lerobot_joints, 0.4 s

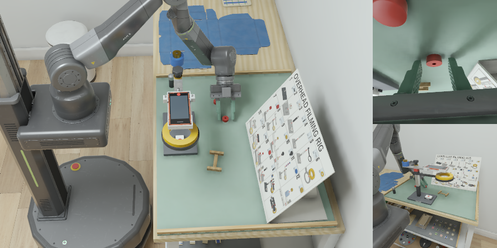R joints -20 68 82 -46 56 145, 599 10 27, 0 -63 -77, 100 0 0, 40. Torso joints 483. Base. Camera 411 -1125 1285, 2 66 -75, 100 -4 -1
{"j1.pos": -20.3, "j2.pos": 67.5, "j3.pos": 82.3, "j4.pos": -45.8, "j5.pos": 55.9, "j6.pos": 145.2, "grip.pos": 36, "t1.pos": 483.3, "forward.pos": 0.0, "left.pos": 0.0, "turn_left.pos": 0.0}

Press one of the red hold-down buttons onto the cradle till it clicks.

{"j1.pos": -23.0, "j2.pos": 71.8, "j3.pos": 79.7, "j4.pos": -51.5, "j5.pos": 64.8, "j6.pos": 151.3, "grip.pos": 36, "t1.pos": 483.3, "forward.pos": 0.0, "left.pos": -0.1, "turn_left.pos": 0.0}
